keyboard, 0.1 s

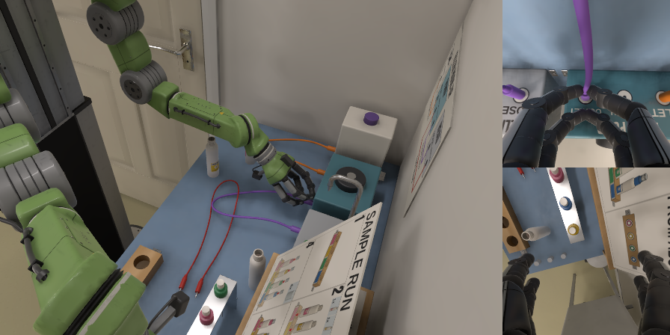R -116 591 157, 6 100 1, 80 -4 -60, 126, tips 18 -74 147, 18 74 147, -18 74 147, -18 -74 147. L 175 799 682, 70 64 -31, 41 0 91, 2, tips 18 7 146, 18 -11 145, -18 -5 146, -18 4 146. Base. Camera 867, 2 71 70, 100 -3 0

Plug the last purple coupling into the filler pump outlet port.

L> z3 thumb 0 11 5 index 0 -14 6 middle 0 -16 7 ring 0 16 7
